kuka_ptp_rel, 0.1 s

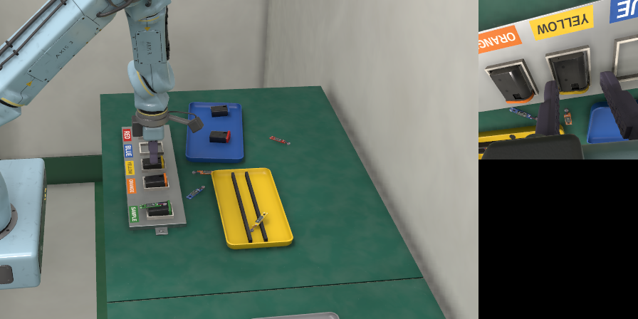R joints -6 42 33 125 -61 32 -106, 410 217 46, 1 0 -100, 0 100 0, 41. Torso joints 523. Camera 320 -1234 960, 16 83 -53, 99 -16 4

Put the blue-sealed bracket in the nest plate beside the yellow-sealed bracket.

PTP_REL {A1 -0.41, A2 0.81, A3 1.16, A4 -3.37, A5 1.23, A6 3.23, A7 -2.75}
